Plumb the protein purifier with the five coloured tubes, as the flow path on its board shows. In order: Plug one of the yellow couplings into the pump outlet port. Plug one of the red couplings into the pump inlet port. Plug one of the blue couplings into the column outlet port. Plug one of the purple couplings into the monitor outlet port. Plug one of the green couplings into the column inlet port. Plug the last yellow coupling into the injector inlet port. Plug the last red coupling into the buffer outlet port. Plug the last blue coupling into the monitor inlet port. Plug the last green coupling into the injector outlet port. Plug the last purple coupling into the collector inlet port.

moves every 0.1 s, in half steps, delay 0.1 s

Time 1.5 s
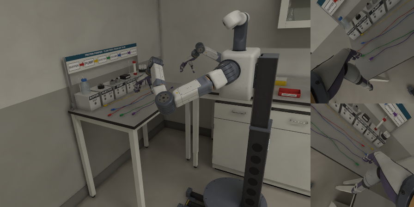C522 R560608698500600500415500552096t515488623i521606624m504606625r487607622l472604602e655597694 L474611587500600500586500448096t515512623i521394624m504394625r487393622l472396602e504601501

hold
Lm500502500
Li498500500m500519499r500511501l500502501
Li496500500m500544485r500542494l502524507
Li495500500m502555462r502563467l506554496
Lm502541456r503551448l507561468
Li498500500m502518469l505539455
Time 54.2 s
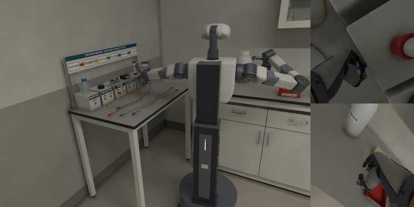C522 R711624673500600500537500593013t517527606i517567608m506543574r490540566l478539560e723613579 L463649780520562576537423553000t518464605i519442607m506455563r490457556l478458551e473605675

L487500504496492493500
L485500506495490491500
L481498507495490491500
L480498510493490490500
L478500509494492493500
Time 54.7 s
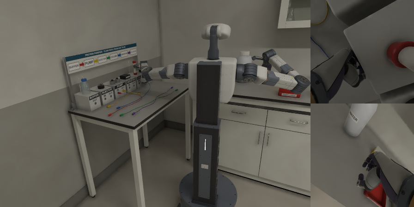C522 R711624672500600500537500593013t517527606i517567608m506543574r490540566l478539560e723613579 L461649780519564575528423558000t515463605i519442608m506455563r490457556l478458551e477605679

L478500511496494495500
L480500510
L484500509t509475481i506527478
L487502506
L488504503
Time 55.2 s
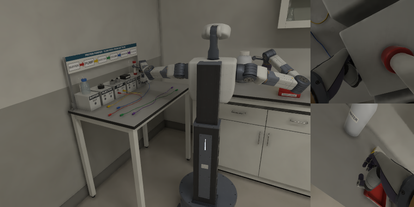C522 R711624672500600500537500593013t517527606i517567608m506543574r490540566l478539560e723613579 L460649781519565574523424561000t512462604i519441608m506455563r490457556l478458551e482603684

hold
hold
L492504502507508510500
L498504499511516518500
L501504496511518518500
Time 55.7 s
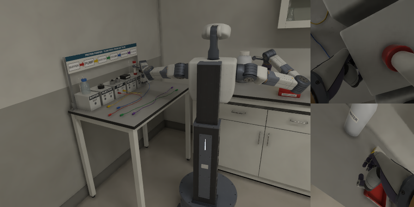C522 R711624673500600500537500593013t517527606i517567608m506543574r490540566l478539560e723613579 L460649781518564575528424558000t513463605i519442607m506455563r490457556l478458551e480604682

L505504494505512511500
hold
L503502497
L503502497
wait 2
L500500500
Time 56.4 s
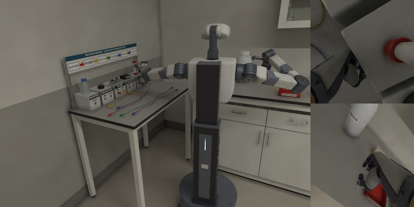C522 R711624673500600500537500593013t517527606i517567608m506543574r490540566l478539560e723613579 L460649781519562576537424553000t516463605i519442607m506455563r490457556l478458551e475605677

hold
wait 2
Lt502483490i503518489
L501502498t500497499i500504499
L503502497t500502500i500499500
Lt500503500i499496500
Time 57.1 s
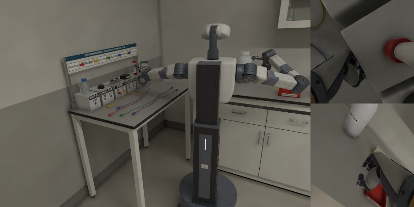C522 R711624673500600500537500593013t517527606i517567608m506543574r490540566l478539560e723613579 L460649781519562576537424553000t516464605i519442608m506455563r490457556l478458551e475605677

Lt500507499i499492499m500500502r500501501l500501501
Lt500508501i499492500m500501506r500501502
Lt501507501i499495500r500502506l500501504
Lt501502501i500499500m500500506r500501504l501501503
Lm500500506r500502506l501501506
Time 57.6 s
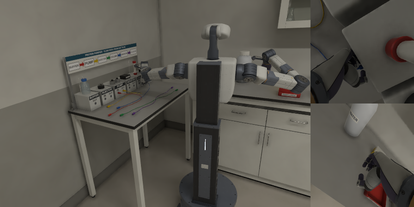C522 R711624673500600500537500593013t517527606i517567608m506543574r490540566l478539560e723613579 L461649781519562576537424553014t516473606i517433608m506456568r490458558l478459552e475605677

Lr500501505
Ll500501504
Lm500500501l500500502
L501498498r500500501l500500501
L505494488
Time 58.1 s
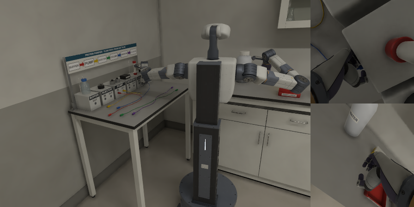C522 R711624673500600500537500593013t517527606i517567608m506543574r490540566l478539560e723613579 L461649781519562576537424553013t517473606i518433608m506456574r490460565l478461559e475605677

L512486476
L522472460
L537458450
L556444442
L569442445
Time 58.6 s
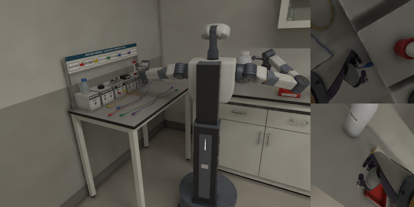C522 R711624673500600500537500593013t517527606i517567608m506543574r490540566l478539560e723613579 L465644774518562576537424553013t517473606i518433608m506456574r490460566l478461559e468601669

L573450456
L564464469499502498500
L547478482
L528488490
hold
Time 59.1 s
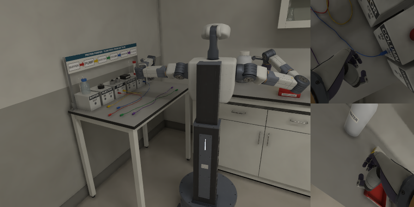C522 R711624673500600500537500593013t517527606i517567608m506543574r490540566l478539560e723613579 L480634764519562576537424553013t517473606i518433608m506456574r490460566l478461559e463595663

L504498499
hold
hold
B500499497
B499495484
B498489466
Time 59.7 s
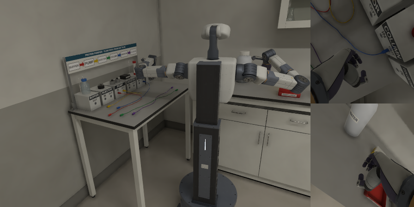C522 R711624672500600500537500593013t517527606i517567608m506543574r490540566l478539560e723613579 L482633764520562576537424553013t517473606i518433608m506456574r490460566l478461559e463595663

B497484451
B498483448
B499486457
B500492475
hold
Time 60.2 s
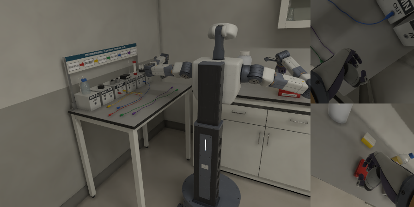C522 R730624648500600500551500586013t517527606i517567608m506543574r490540566l478539560e727613554 L517632773530562572545424547013t517473606i518433608m506456574r490460566l478461559e482595676

hold
hold
L502498499
hold
hold
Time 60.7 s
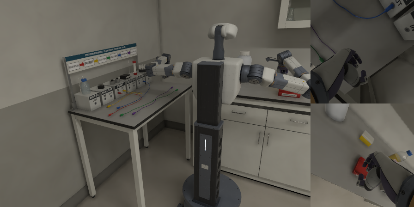C522 R730623647500600500552500586013t517527606i517567608m506543574r490540566l478539560e727613552 L518633774532562572545424546013t517473606i518433608m506456574r490460566l478461559e484595677

hold
L498502499
L502504487
L505506476499502502500
L507508467496514507500
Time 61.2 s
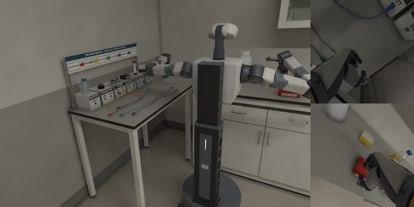C522 R730624647500600500552500586013t517527606i517567608m506543574r490540566l478539560e727613552 L519633773532562572545424546013t517473606i518433608m506456574r490460566l478461559e484594677

L505510465490528515500
L505510465486542523500
L506510469483550528500
L506508471482556532500
L508510471480558533500
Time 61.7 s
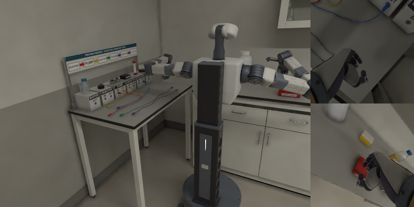C522 R730624647500600500552500586013t517527606i517567608m506543574r490540566l478539560e727613552 L520635765538572558565435538013t517473606i518433608m506456574r490460566l478461559e482592675

L508512471480558533500
L508512471485556534500
L508514471494554535500
L510516468502554537500
L509516466508556535500
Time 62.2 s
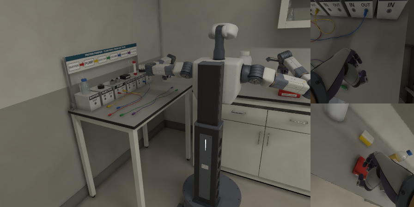C522 R730624647500600500552500586013t517527606i517567608m506543574r490540566l478539560e727613552 L522639756536589529592461507013t517473606i518433608m506456574r490460566l478461559e483593676

L509516466508558535500
L510518468508556535500
L510522468510554535500
L511530466508544529500
L510534462506532521500
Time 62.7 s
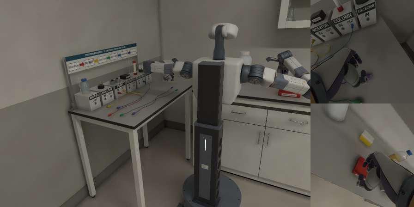C522 R730624647500600500552500586013t517527606i517567608m506543574r490540566l478539560e727613552 L524644748520596522592490461013t517473606i518433608m506456574r490460566l478461559e479587670

L508534464503518510500
L506528469501508504500
hold
L502506493
hold
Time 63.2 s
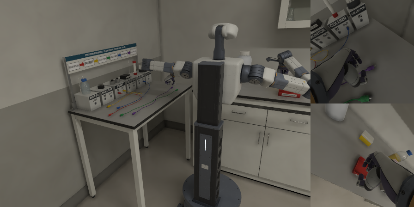C522 R730624647500600500552500586013t517527606i517567608m506543574r490540566l478539560e727613552 L525650741514597522585500447013t517473606i518433608m506456574r490460566l478461559e477583667

hold
L504508505
L508518512
L512534521
L513544523500498500500
L511544518
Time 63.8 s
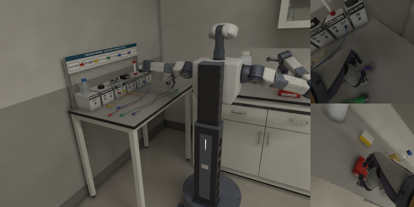C522 R730624647500600500552500586013t517527606i517567608m506543574r490540566l478539560e727613552 L527655743514597522585500448013t517473606i518433608m506456574r490460566l478461559e478586669

L505534509
L501518502
hold
hold
hold
Lt500495500i500505500
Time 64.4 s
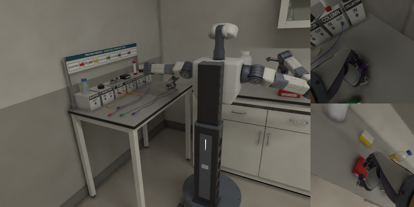C522 R730624647500600500552500586013t517527606i517567608m506543574r490540566l478539560e727613552 L528660745514597522586500448013t517473606i518433608m506456574r490460566l478461559e480591672

hold
Li500505500
L500502500i501505500
Li501505500
Lt501498500i501505500
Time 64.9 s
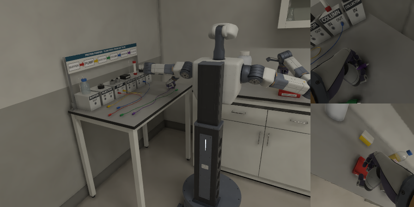C522 R730624647500600500552500586013t517527606i517567608m506543574r490540566l478539560e727613552 L528660745514597522586500448005t517468606i518440608m506456574r490460566l478461559e480591672

Lt501500500i500501500
Lt502490495i502510494m500500499r500500499l501500499
Lt502479488i504519486m500500497r500500497l501500497
Lt504472481i506525479
L500496500i505524481m500500497r500500497
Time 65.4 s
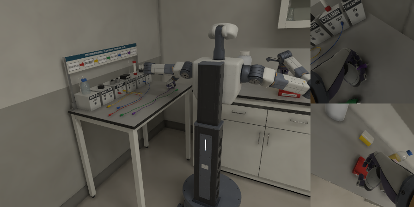C522 R730624647500600500552500586013t517527606i517567608m506543574r490540566l478539560e727613552 L528661745514597522586500448001t518466605i519443607m506456572r490460564l479461557e480591672

L500484500t504472481i506525480m500500497r500500497l500500498
L500466500t503476485i505523484m500500497l500500498
L500440500499492498500t503480488i505521487m500500497r500500497l500499498
L494420500499480496500t502484491i503517490m500500497r500500497l501499498
L468418497498462492500t502488493i503514492m500500497l500499498
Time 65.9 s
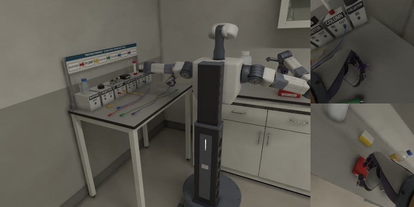C522 R730624647500600500552500586013t517527606i517567608m506543574r490540566l478539560e727613552 L528653745514596523587499451000t517465606i518443608m506456567r490460560l479460554e480590671

L435432492497446490500t502486492i503515490m500500497r500499497l500499498
L407456487496436487500t503483490i504518488m500500497l500500498
L396478484496434487500m500499498l500499498
L387492485496432487500t503481489i504519487r499499499
L387496485496432487500m500499499
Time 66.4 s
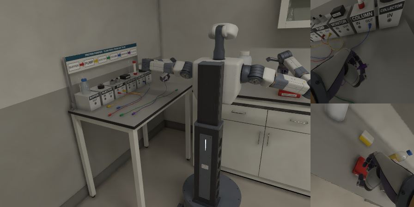C522 R730624647500600500552500586013t517527606i517567608m506543574r490540566l478539560e727613552 L510641742511596526599489496001t517465606i518443608m506456563r490459556l478459551e477582667

L390498486499434488500r499498500e488476472
L389498484503434489500r500498500
L389502484505434488500
L389504484507432488500
L391514484507432488500
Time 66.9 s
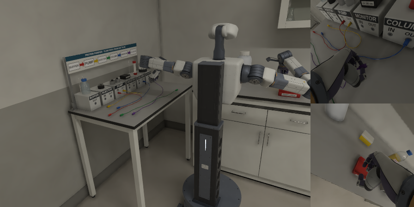C522 R730624647500600500552500586013t517527606i517567608m506543574r490540566l478539560e727613552 L483640739506594532585478549001t517465606i519443608m506455562r490457556l478458551e474575660

L396522484505436490500t503480488i505520486
L404534486504444493500t503477485i505522483
L420540490504454493500t504475483i506524481
L441538492503472495500t504473480i506526478
L461528495
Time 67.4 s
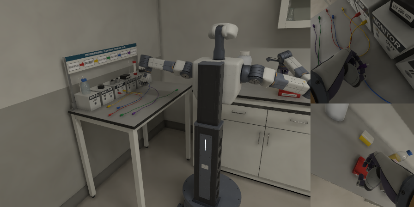C522 R730624647500600500552500586013t517527606i517567608m506543574r490540566l478539560e727613552 L459647736497593537551469580001t517465606i519443608m506455562r490457556l478458551e474574659

L480514495
L491504498501500502500t504476484i506524482r500500499
Lt503480487i504521485m500499498r500499498l500499499
Lt502484491i503517489
Lt502488493i503514491
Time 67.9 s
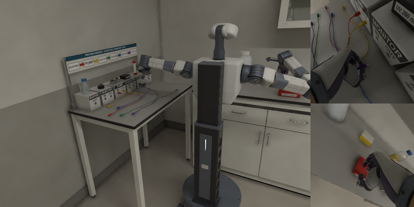C522 R730624647500600500552500586013t517527606i517567608m506543574r490540566l478539560e727613552 L455650735496593538549469581001t517465606i519443608m506454561r490456555l478458550e474575660

L499500502m500500501
L493500504500498500500
L482500509500496500500r500501501l500501501
L470502517500494500500
L460502526501494502500
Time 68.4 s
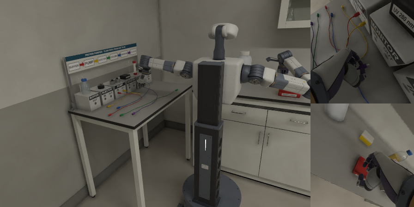C522 R730624647500600500552500586013t517527606i517567608m506543574r490540566l478539560e727613552 L453650737495593538548469582002t517465606i519443608m506454562r490457555l478458550e474576661

L453502530501492502500
L454500528501494502500
L463500523
L473500516502498501500t502485492i503515490m500501501
L482500509
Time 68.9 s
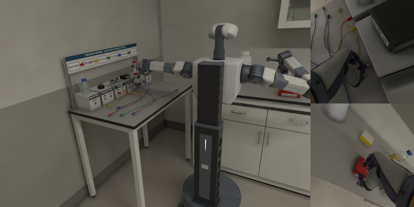C522 R730624647500600500552500586013t517527606i517567608m506543574r490540566l478539560e727613552 L443650743493592537544469584002t517465606i519443608m506454562r490457556l478458550e477584667

L485500506500498500500
L490500507500496500500
L490500507498492499500
L487500506499488498500t503484491i503516489
L487502506499490498500t504481489i504519487
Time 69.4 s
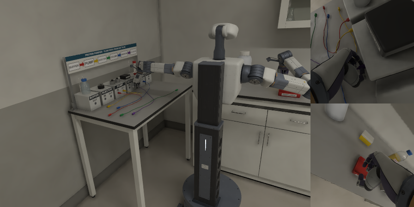C522 R730624646500600500552500586013t517527606i517567608m506543574r490540566l478539560e727613552 L440650744492593537541469586001t516465606i519443608m506455563r490457556l478458550e479588670

Lt505479486i504521484
Lt507476484i506523482
Lt507474482i506525479
Lt507473481i506526478
hold
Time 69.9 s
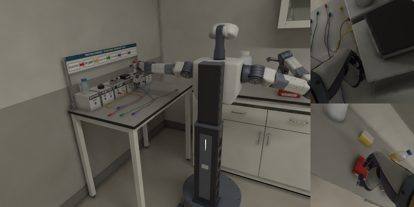C522 R730624646500600500552500586013t517527606i517567608m506543574r490540566l478539560e727613552 L440650745491593537538469587000t515464605i519443608m506455563r490457556l478458550e480590672

L490500503500496500500
L486498508498490499500
L482500509497488497500
L478502511497490497500
L478504509499492498500
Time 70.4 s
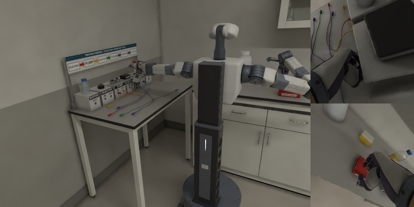C522 R731624646500600500552500586013t517527606i517567608m506543574r490540566l478539560e727613552 L439650745491593535532470590000t512463605i519442608m506455563r490457556l478458550e483593676

L482504509
L486504510
L486506508
L485508506
L487508504
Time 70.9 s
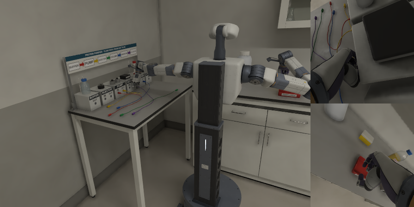C522 R731624646500600500552500586013t517527606i517567608m506543574r490540566l478539560e727613552 L438650746490593535530469591000t510462604i519442608m506455563r490457556l478458550e486596679

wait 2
L488506503
L488506503500502500500
L490504501501510504500
L493502498504522505500
L499502496504526505500
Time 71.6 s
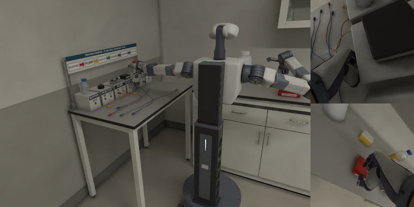C522 R731624646500600500552500586013t517527606i517567608m506543574r490540566l478539560e727613552 L438650746490593535533470589000t511462604i519442607m506455563r490457556l478458550e485595678

L504502493503520503500
L505502494501510502500
L503502495
hold
hold
L499498498500500500500
